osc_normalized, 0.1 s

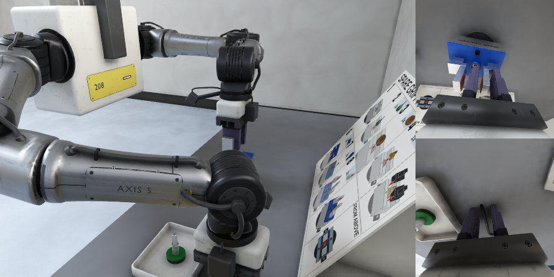R 599 -383 12, 0 0 -100, 100 0 0, 26. L 505 -97 114, 0 0 -100, 3 100 0, 24. Base. Camera 701 -684 390, -38 83 -40, 91 40 -2

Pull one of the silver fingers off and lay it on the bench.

[0.000, -0.002, -0.001, 0.001, -0.003, 0.006, 0.45, 0.000, 0.000, 0.000, 0.000, 0.000, 0.000, 0.48, 0.000, 0.000, 0.000]
